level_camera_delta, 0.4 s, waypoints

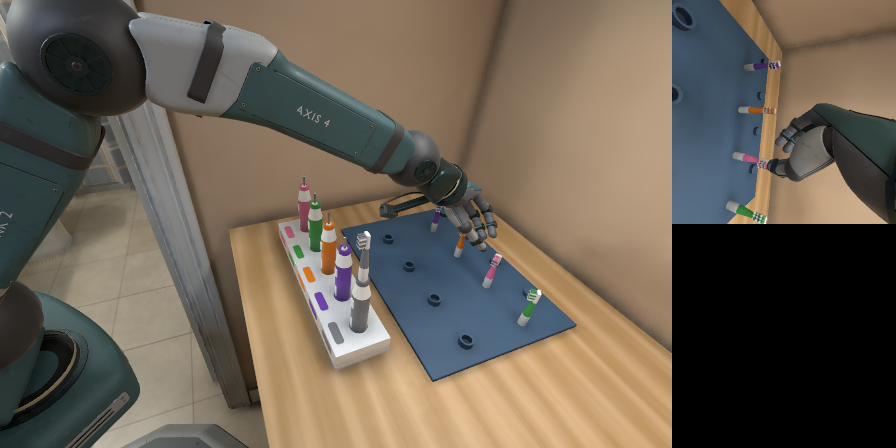R 266 373 454, 55 77 -31, 50 0 87, 22, tips 15 28 124, 21 65 126, 4 65 125. Base. Camera 485, 1 61 79, 100 -2 0

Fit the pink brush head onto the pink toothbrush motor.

R519561488500502500499t500500500i500500500m500500500 B500500500
